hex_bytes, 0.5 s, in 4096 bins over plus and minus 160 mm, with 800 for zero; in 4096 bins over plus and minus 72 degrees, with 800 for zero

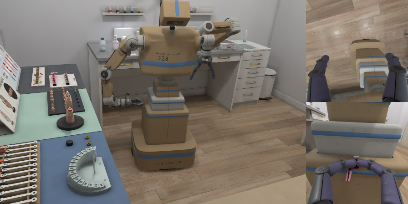R -32 911 1891, 97 5 22, 22 0 -98, 0, tips 0 -9 130, 0 6 131. L 342 565 1577, 0 100 0, -99 0 -17, 126, tips 0 75 146, 0 -74 147. Base. Camera 1412, 2 43 90, 100 -5 0

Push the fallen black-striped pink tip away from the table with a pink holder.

7FE813825800800800FFF800800800800800800800800800800800800000800800800800800800800800800
